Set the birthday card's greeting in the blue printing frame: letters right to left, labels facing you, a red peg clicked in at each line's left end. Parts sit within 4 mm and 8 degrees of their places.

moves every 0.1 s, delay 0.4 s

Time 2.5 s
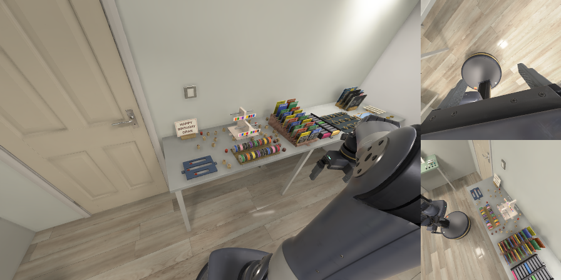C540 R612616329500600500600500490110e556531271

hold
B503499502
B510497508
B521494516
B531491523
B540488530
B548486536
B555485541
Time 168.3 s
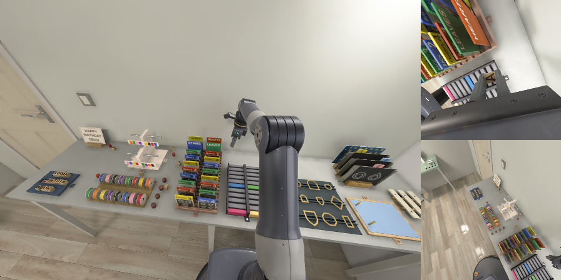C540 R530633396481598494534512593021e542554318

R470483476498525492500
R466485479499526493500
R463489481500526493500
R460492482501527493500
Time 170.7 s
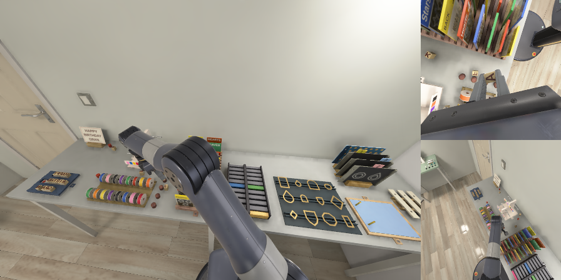C540 R443639345530595494539482410021e489559298

R480519491508516496500
R489512495505511498500
R496505497502505500500
hold
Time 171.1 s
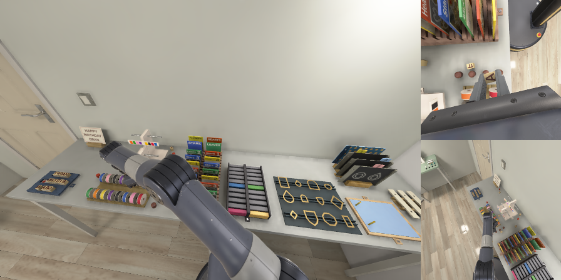C540 R428651338536593494506492401021e476574298

R501499499500500500500
hold
hold
hold
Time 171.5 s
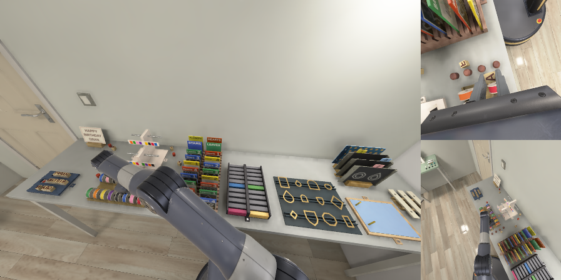C540 R422657336539592495488500401021e471582297

hold
R502499500
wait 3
B499504500
B496514500
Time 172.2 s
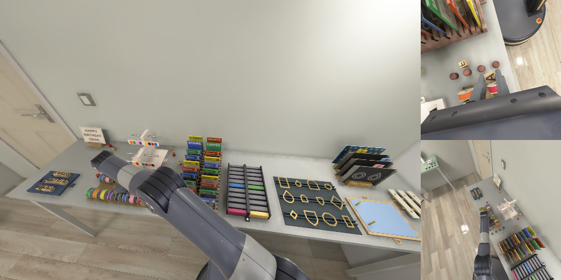C540 R422657336539592495488500401021e471582297

B492529500
B489542500
B487552500
B486555500
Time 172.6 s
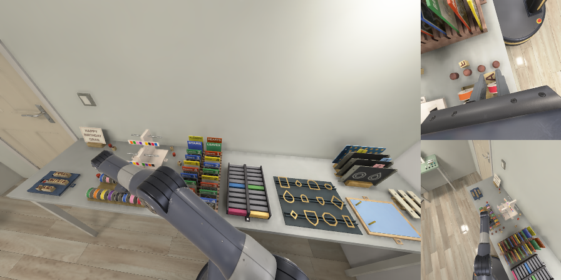C540 R422657336539592495488500401021e471582297

R501499500 B486554499
B487548499
B490538500
B494525501
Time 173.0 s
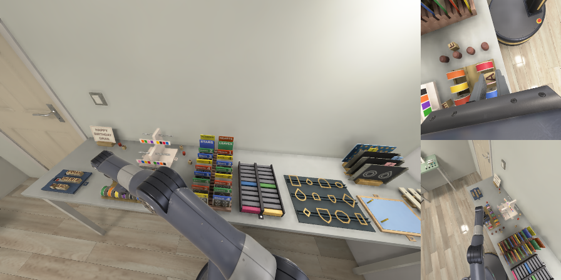C540 R422657336539592495489500401021e474582298

B498511500
B500505500
B502510500
B504520500
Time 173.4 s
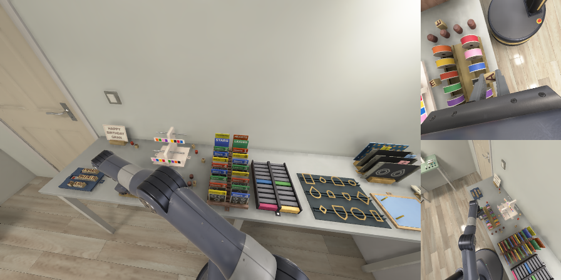C540 R423657336539592495488500401021e473582298

B507530500
B508538500
B509544500
B510550500
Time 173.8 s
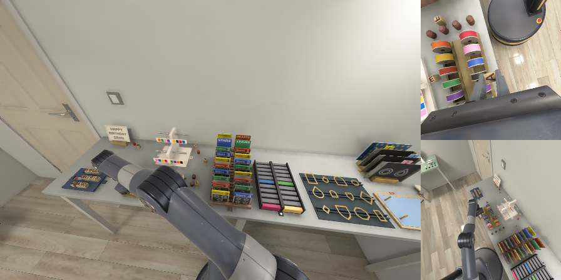C540 R422657336539592495488500401021e471582297

B512555500
B513560500
B514564500
B514567500
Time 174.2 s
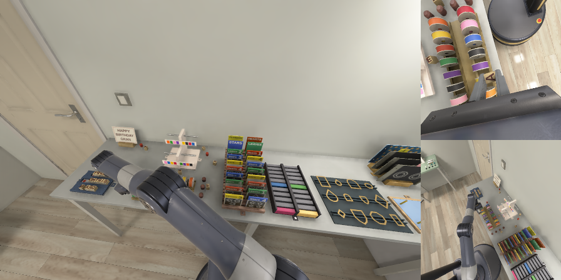C540 R422657336539592495489500401021e473583297

B514569500
B514569500
B515569501
B514566501
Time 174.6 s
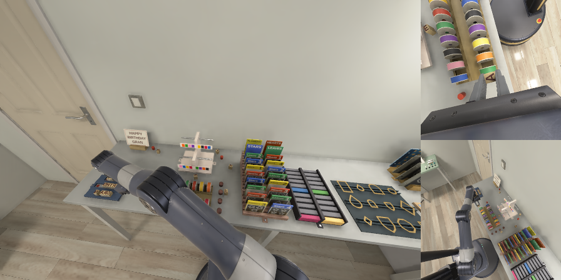C540 R422657336539592495489500401021e474582296

B513564500
B512559500
B512555500
B511549500
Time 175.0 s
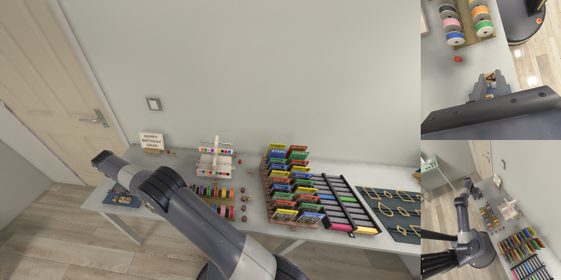C540 R423657336539592495488500401021e474582296

B509542500
B507536500
B506529500
B504520500
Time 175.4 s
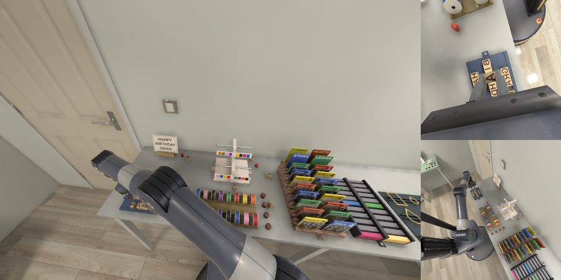C540 R423657336539592495488500401021e474582296

B503511500
hold
hold
hold
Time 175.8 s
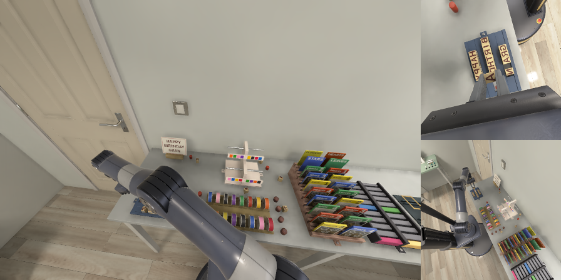C540 R423657336539592495488500401021e472582297

hold
R501495499
R501489499
R500487500
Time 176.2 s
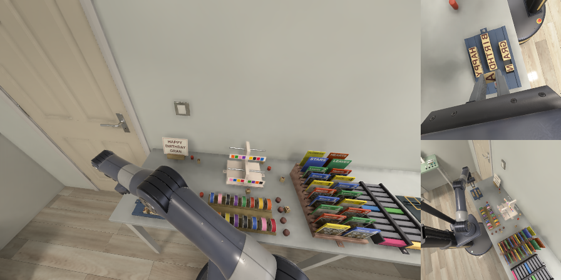C540 R423657336539592495488500401021e471582297

R499491499
R498504499
R497517498
R497530499
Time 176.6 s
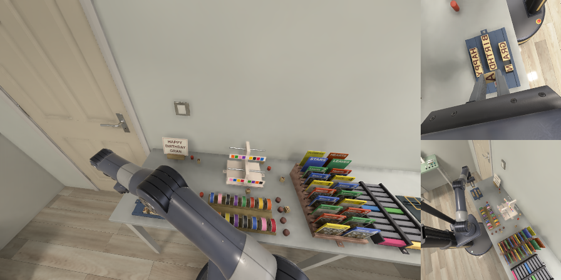C540 R423654336539592495488500401021e471581297

R499535499
R501527499
R501515499
R500505500
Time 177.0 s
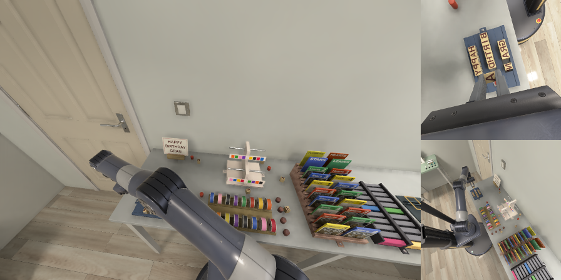C540 R421658336539592495489500401021e470583297

hold
R501499500
hold
R501500499
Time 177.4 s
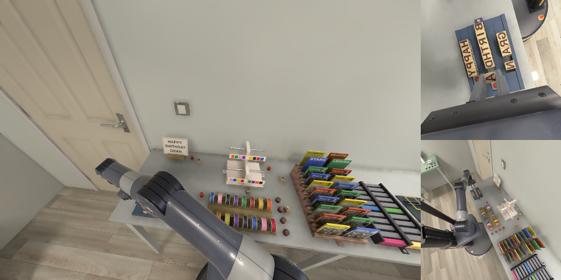C540 R421668335539592495488500401021e468588298

R501504499500501500500
R502509498
R502511499
R501510499
R501509499
R503508499
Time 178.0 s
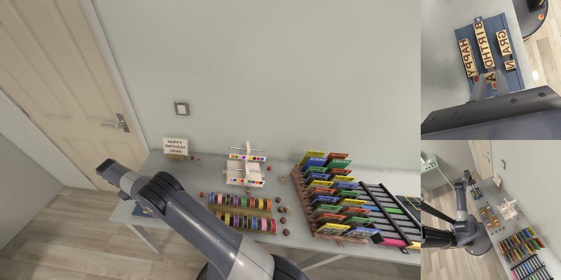C540 R421669335539592495488500401021e468589298

R504505499
R504503499
R503503499
R502503499
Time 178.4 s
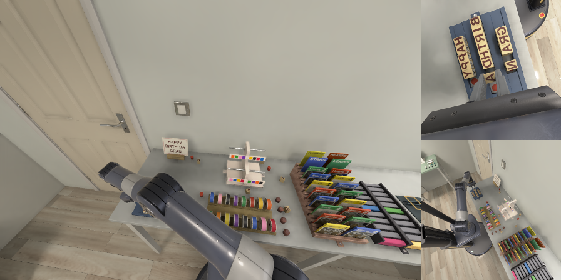C540 R421674335539592495488500401021e467591299

hold
hold
R501499499500500500510
R501499499500500500508
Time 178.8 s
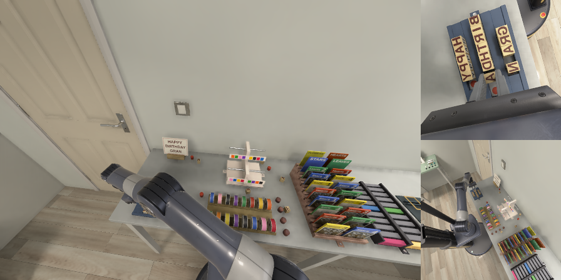C540 R422676335539592495488500401021e468591299

R501498500
hold
R501495500
R501490499
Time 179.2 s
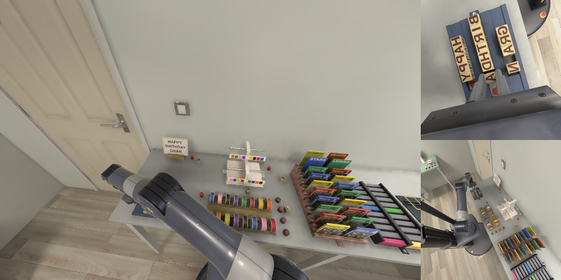C540 R422677335539592495488500401026e467591299

R501477499
R500463499
R501452500
R503447501
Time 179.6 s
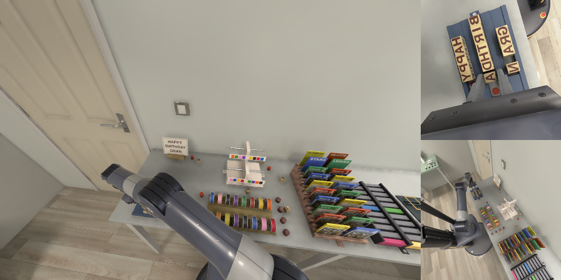C540 R422676335539592495488500401029e468591299

R510446504499497502500
R521447507498492503500
R536447513497487505500
R548449518497483507500
